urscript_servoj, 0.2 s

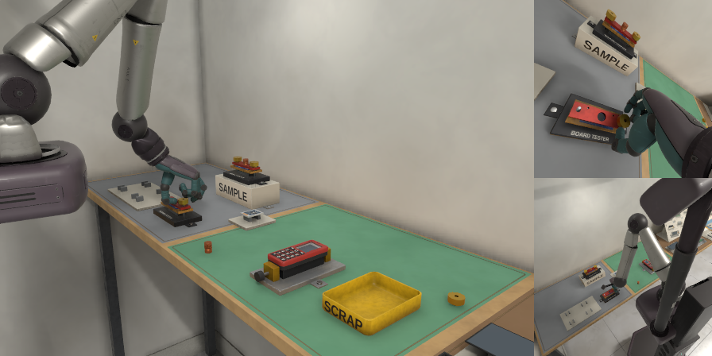R joints -16 48 30 129 61 -50 -29, 383 210 44, 0 0 -100, 100 -7 0, 18, tips 17 24 106, 17 71 108, 6 43 74, -10 40 66, -22 40 59. Torso joints 777. Base. Camera 114 -811 379, 42 87 -25, 90 -44 -1
servoj([-0.2747, 0.8461, 0.5285, 2.2436, 1.0570, -0.8698, -0.5006])
rq_move(206)
set_thumb([0.017, 0.024, 0.106])
set_index([0.017, 0.071, 0.108])
set_middle([0.006, 0.043, 0.074])
set_ring([-0.010, 0.040, 0.066])
set_little([-0.022, 0.040, 0.059])
set_torso([0.777])
set_base([0.000, 0.000, 0.0000])

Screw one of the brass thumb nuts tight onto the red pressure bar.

servoj([-0.0475, 0.8275, 0.5149, 2.3011, 0.4011, -0.6108, -0.6453])
set_thumb([0.017, 0.023, 0.106])
set_index([0.016, 0.071, 0.108])
set_ring([-0.010, 0.041, 0.066])
set_torso([0.776])
